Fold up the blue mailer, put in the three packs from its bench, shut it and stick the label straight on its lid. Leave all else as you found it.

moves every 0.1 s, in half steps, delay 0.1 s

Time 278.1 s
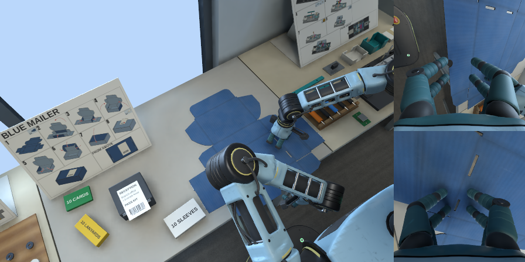C558 R563739386501600501436502423034t519471631i519522630m481522630r481475630e632654386 L560732336474587543456450574040t519528631i519472631m481472631r481528631e509644317

Ri500512502m500511502r500495501 L500500500
Ri500511502m500511502 L499512498503500501500
Ri500510502 L500536496507502503500
Rm500509502 L498552497
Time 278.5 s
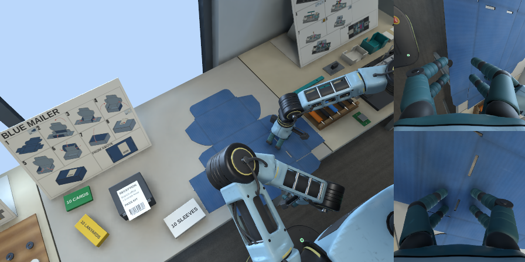C558 R563739386501600501436501423039t519472631i519527630m481527630r481471631e633654386 L560732336474587543456450574040t519528631i519472631m481472631r481528631e510645317

Rr500499500 L497554499504500502500
Rr500501500 L492540510503500501500
Rt500498501i500508502r500502500 L482522525
Rr500503500 L479504531
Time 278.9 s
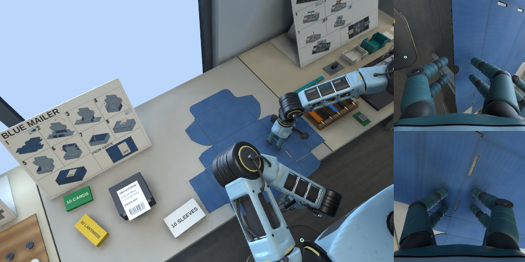C558 R563739387501600501436501423040t518472632i519529631m481529631r481469631e633654386 L560740337473585546457447573040t519528631i519472631m481472631r481528631e513650320

Ri500507502m500507502 L481490530e481482488
L486476523496500498500e481474484
Rt500498500r500502499 L491460515490500495500e471466476
Rr500502499 L489446516485500491500e459460464
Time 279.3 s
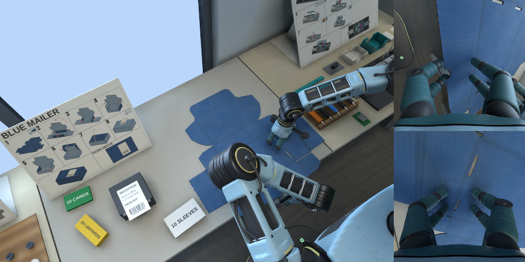C558 R563739387500600500436500423040t519472632i519528631m481529631r481471632e633654386 L557740341473585546457447573041t519528631i519471631m481471631r481528631e510648319

L486438523482500490500
Rm500507501 L479436531481500488500i500504500m500504500
Rr500499500 L474440542481500488500i500505499
Rm500506501 L469450552480500486500i500506499m500505499
